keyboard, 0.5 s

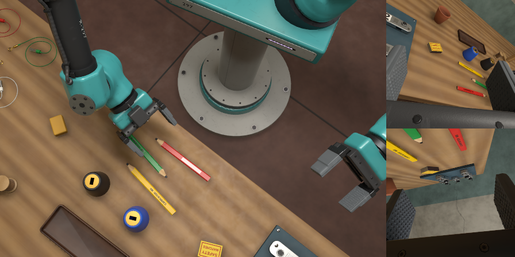R -90 867 221, 55 64 -53, 72 -4 70, 94. L 277 753 88, -74 19 -65, -64 -48 60, 94. Camera 1755, 0 96 26, 100 0 0

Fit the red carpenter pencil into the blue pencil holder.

R> d14 f18 w2 k5 q7 l2
